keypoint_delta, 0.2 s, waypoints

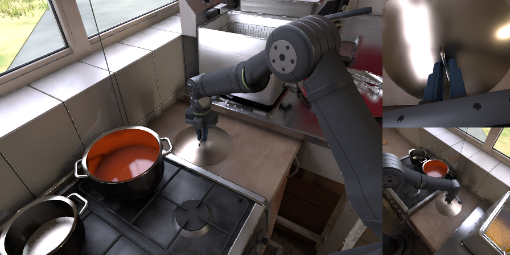R 3 653 719, 0 100 0, 92 0 -39, 12. Camera 659, -4 64 77, 100 6 0

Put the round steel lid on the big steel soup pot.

R500500500511500495489500504
